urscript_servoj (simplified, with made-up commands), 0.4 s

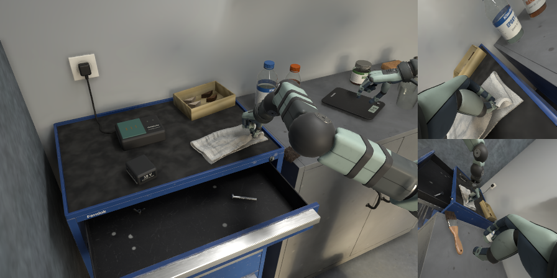R joints 109 46 109 130 66 8 -44, 437 -37 268, 22 22 -95, 67 67 32, 18, tips 13 18 104, 13 61 106, 5 37 63, -8 34 55. L joints 126 47 53 94 51 4 -44, 595 284 150, 3 0 -100, -100 1 -3, 0, tips 12 -31 105, 14 -43 106, 6 -37 54, -8 -36 48. Torso joints 701. Camera -87 864 806, 68 -41 -61, -51 -86 0
right: servoj([1.9056, 0.7951, 1.9008, 2.2610, 1.1472, 0.1328, -0.7709])
right: rq_move(197)
right: set_thumb([0.013, 0.018, 0.104])
right: set_index([0.013, 0.061, 0.106])
right: set_middle([0.005, 0.037, 0.063])
right: set_ring([-0.008, 0.034, 0.055])
left: servoj([2.2014, 0.8255, 0.9247, 1.6479, 0.8870, 0.0769, -0.7750])
left: rq_move(255)
left: set_thumb([0.012, -0.031, 0.105])
left: set_index([0.014, -0.043, 0.106])
left: set_middle([0.006, -0.037, 0.054])
left: set_ring([-0.008, -0.036, 0.048])
set_torso([0.701])

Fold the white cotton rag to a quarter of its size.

right: set_index([0.013, 0.061, 0.105])
right: set_middle([0.005, 0.037, 0.062])
right: set_ring([-0.008, 0.034, 0.056])
left: servoj([2.2120, 0.8370, 0.9242, 1.6791, 0.8956, 0.0883, -0.7614])
left: rq_move(167)
left: set_thumb([0.013, -0.011, 0.104])
left: set_index([0.013, -0.067, 0.105])
left: set_middle([0.005, -0.036, 0.062])
left: set_ring([-0.008, -0.034, 0.055])
